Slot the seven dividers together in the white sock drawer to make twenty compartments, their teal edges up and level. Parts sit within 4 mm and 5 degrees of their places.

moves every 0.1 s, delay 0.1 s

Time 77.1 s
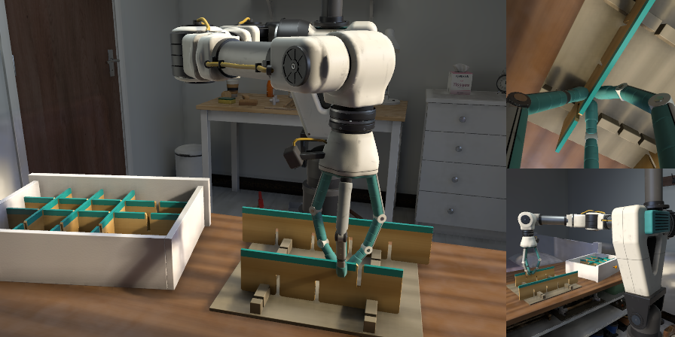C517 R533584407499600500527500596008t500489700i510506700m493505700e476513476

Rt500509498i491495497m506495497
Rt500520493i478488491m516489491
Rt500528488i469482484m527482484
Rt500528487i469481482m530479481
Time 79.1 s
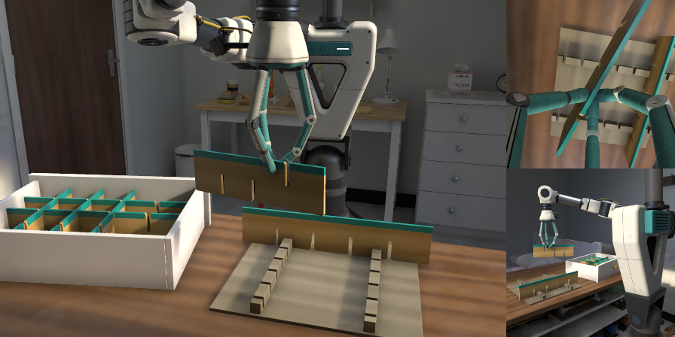C517 R503550421499600501564500577000t500493699i504504698m497505699e448496489

R447499527502524501500
R447499527501524501500
R447499527501524501500
R447498527501524501500
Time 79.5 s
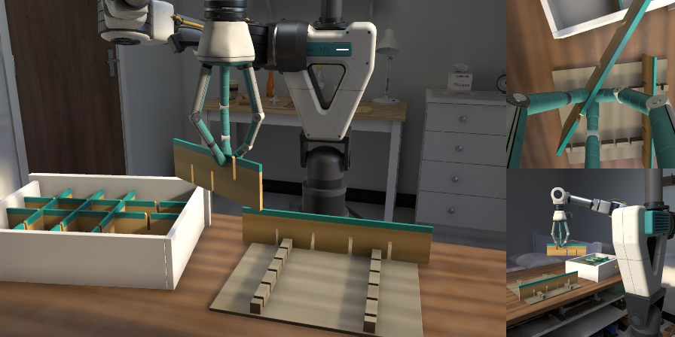C517 R485550429499600503582499557000t500493699i504504698m497505699e434496499

R447499527502524501500
R447500527502524501500
R448503526502523501500
R451507525501521501500
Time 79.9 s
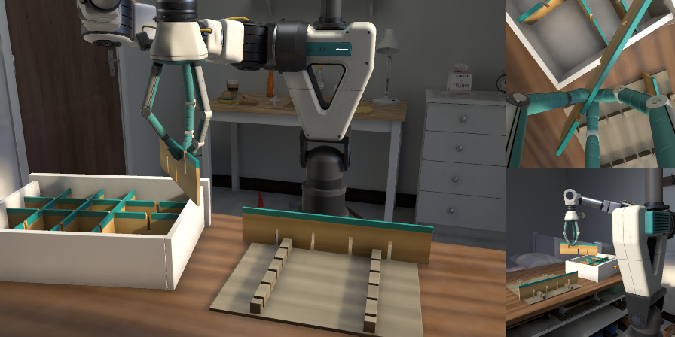C517 R468550438499600504595499532000t500493699i504504698m497505699e423498511

R460511521501516501500
R473514515501510500500
R487513508501505500500
R496509503
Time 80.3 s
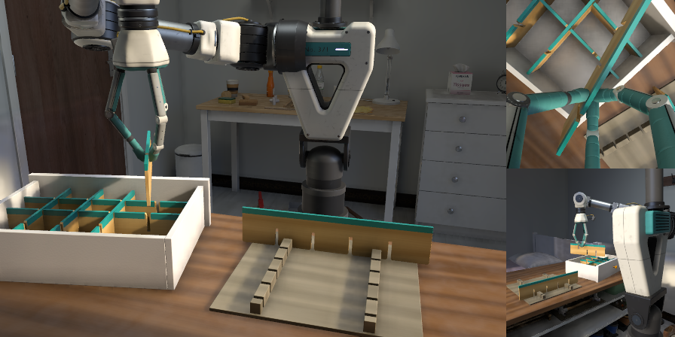C517 R455554444500600505599499516000t500493699i504504698m497505699e417501518

hold
hold
hold
R501505500
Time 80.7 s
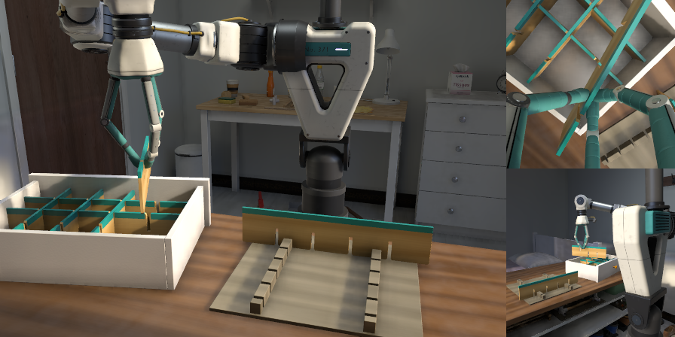C517 R454556445500600506599499514000t500493699i504504698m497505699e416501519

R501512500
R501520500
R501523500499501500500
R500521500499506500500
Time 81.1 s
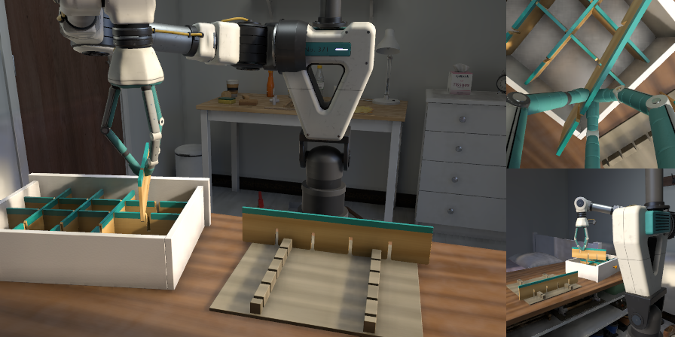C517 R454563444500600506599499514000t500493699i504504698m497505699e416504519

R498515500499511500500e497505504
R495508501500517500500
R495504501500519500500
R496502501500516500500
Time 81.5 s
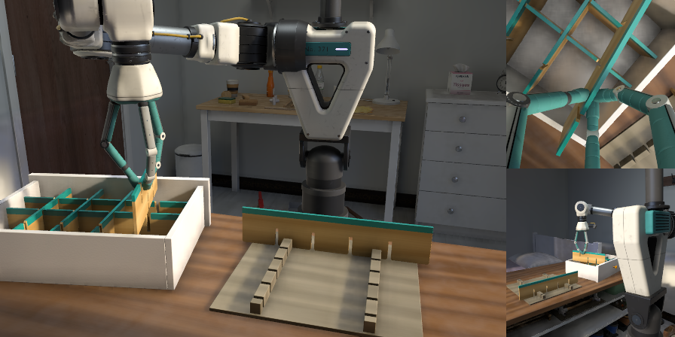C517 R452566444501600505600499499000t500493699i504504698m497505699e415505520

R498502501500511500500
R500505501
R501510501
R501517501
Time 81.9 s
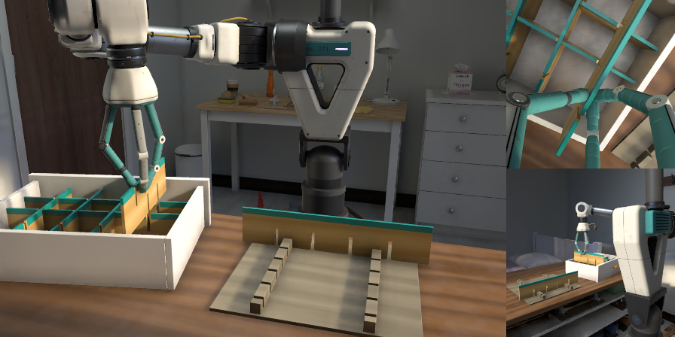C517 R452568444501600505599499489000t500493699i504504698m497505699e414506521

R501523500
R501528501
R501530501
R501528501
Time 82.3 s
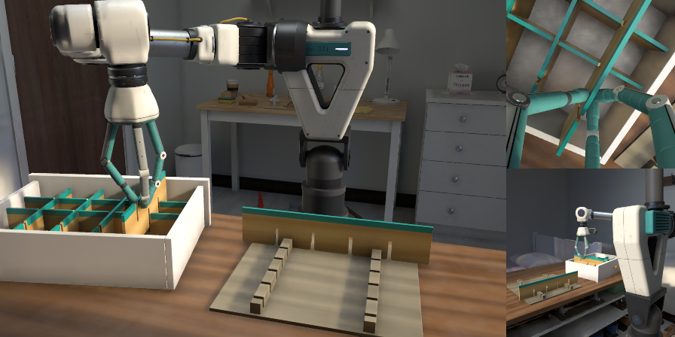C517 R451576444501600505599499489000t500493699i504505698m497505699e414509521

R502525501
R502519501
R501514501
hold
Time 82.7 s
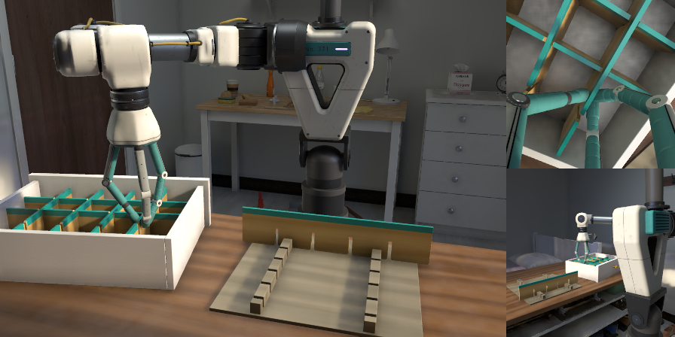C517 R452584444501600505599499489000t500493699i504504698m497505699e414513521

hold
hold
Rt500520492i477485488m523484487
Rt500507498i492495497m508494497
Rt500499500i501500500m499500500
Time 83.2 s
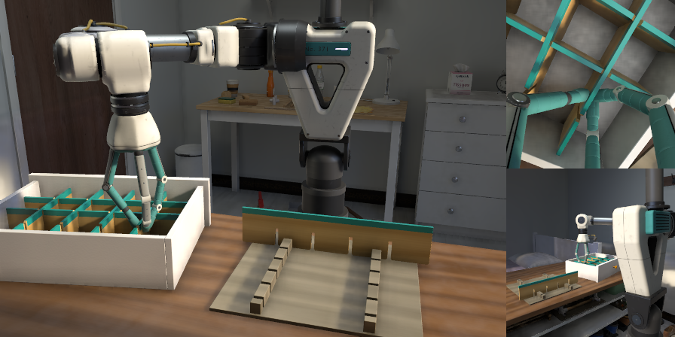C517 R451585444501600505599499489001t500492699i505505699m497505699e414513521

Rt500499500i501501500m499501500
Rt500499499i501501499m499501499
Rt500499499i501500499m499501499
R502499501t500495500i504502500m494502500
Rt500493501i506502501m492502501
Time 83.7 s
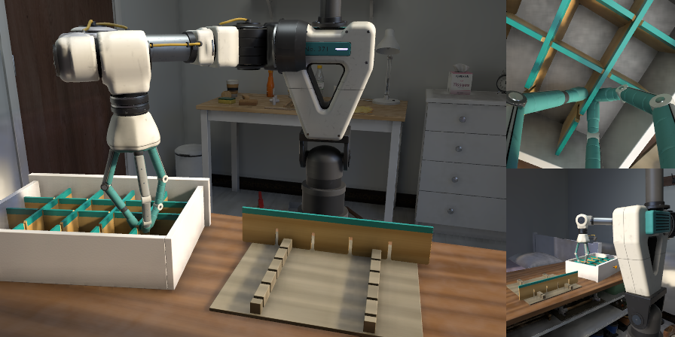C517 R451585444501600505599499489008t500488698i508507698m494507699e414513521

Rt500495501
Rt500499500m496500500
R501498500i502500500
R501491500
R502482500
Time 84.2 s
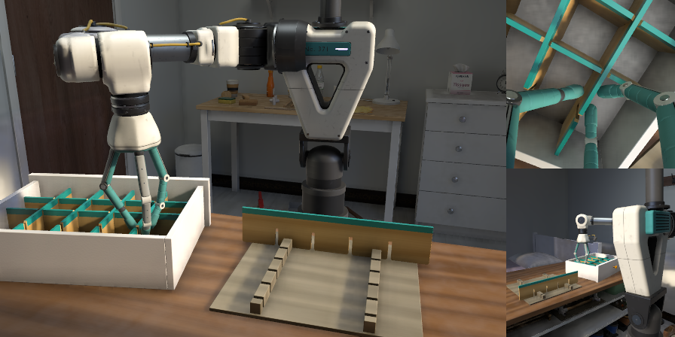C517 R452585444501600505599499489019t500484699i513508699m487508699e414513521

R505466501
R511455502500499501500
R524453503500492501500e506480492
R536460503499485501500e509483487
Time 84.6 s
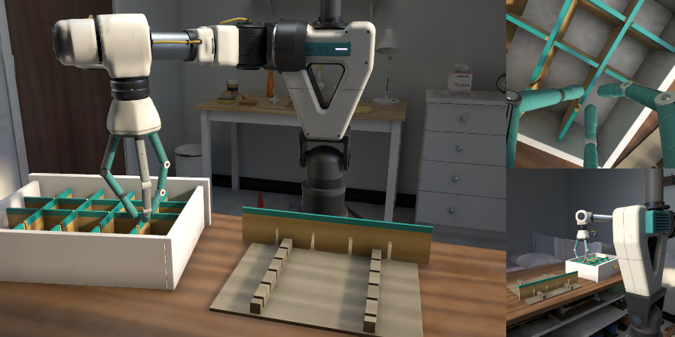C517 R453575444501600505599500490019t500484699i514508699m486508699e415508520

R545473503499479500500e511487484
R548484504499477500500
R550491504500475500500
R551496504500475500500
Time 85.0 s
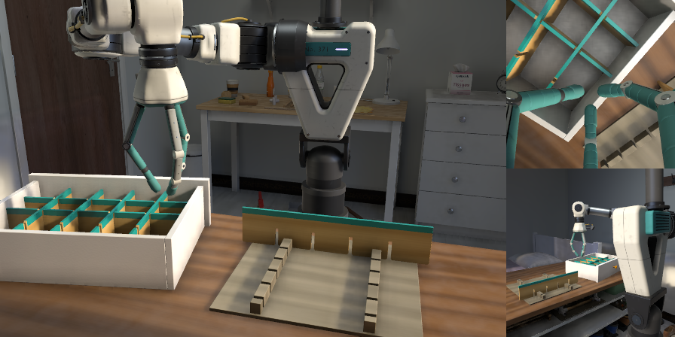C517 R467566445500600504599500512019t500484699i514508699m486508699e419504514

R551498504500475500500
R551499504499475499500
R550499504499475499500
R550499504499475499500
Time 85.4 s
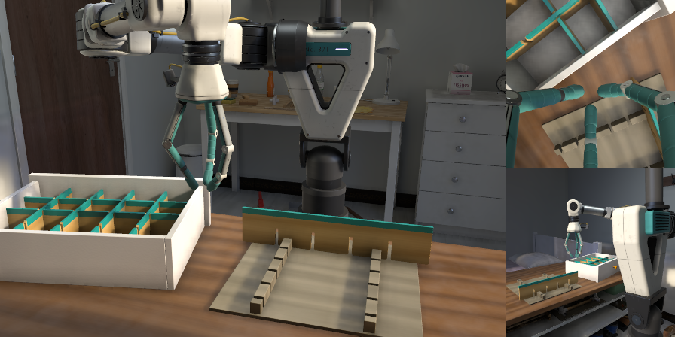C517 R483566446499600503592500540019t500484699i514508699m486508699e425504507

R550500504499475500500
R551502504499475500500
R550503505499475499500
R550505504499475499500
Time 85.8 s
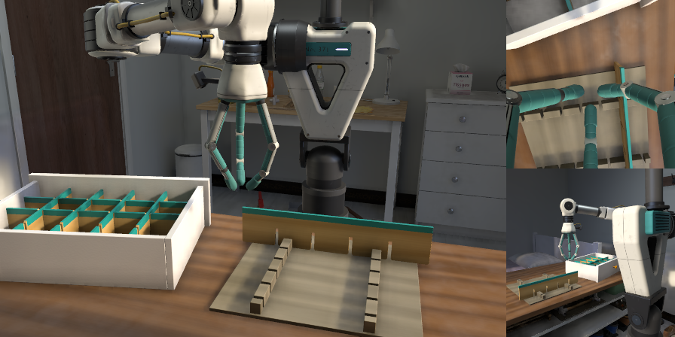C517 R499566447498600502577500564019t500484699i514508699m486508699e432504499

R549506504499475499500e524502479
R550508504499475499500e527502478
R549510504500475499500
R548512505500475499500
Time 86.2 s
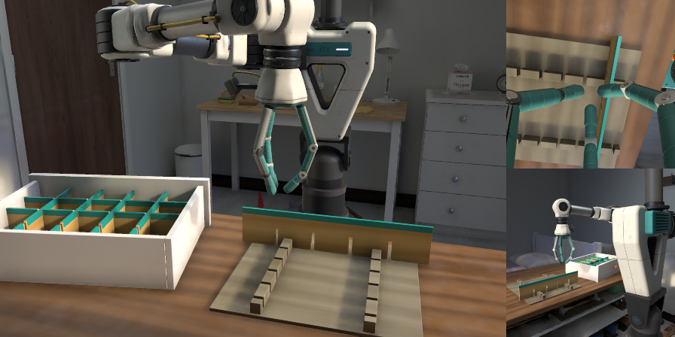C517 R515568448499600501556500583019t500484699i514508699m486508699e441505492

R547514504500477499500
R545514504499479499500
R539512503499485499500
R531509503499491500500
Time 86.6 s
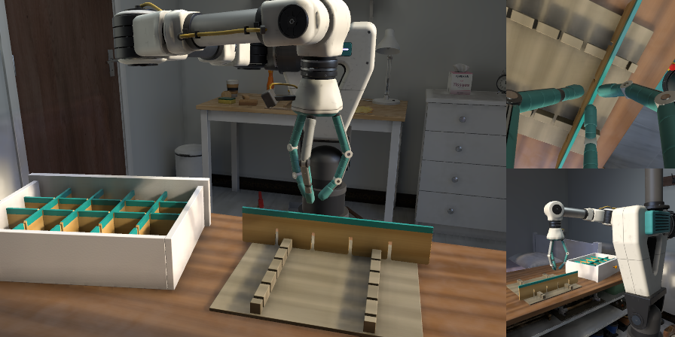C517 R530573450499600500532500595019t500484699i514508699m486508699e451507485

R519505502500496500500
hold
hold
hold
